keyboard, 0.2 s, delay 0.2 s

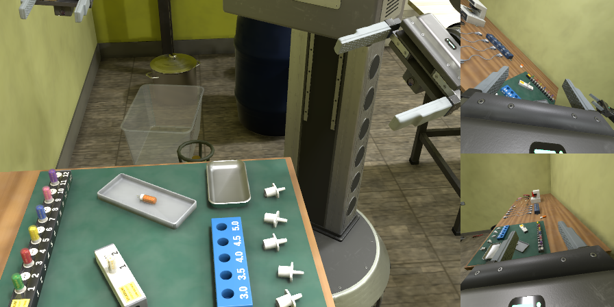R -314 315 885, 5 10 -99, -99 -10 -6, 82. L 166 283 553, -89 7 -45, -43 -42 80, 110. Camera 563, -1 57 82, 100 1 0

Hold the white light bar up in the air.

R> d13 f15 s41 i4 q4 x26
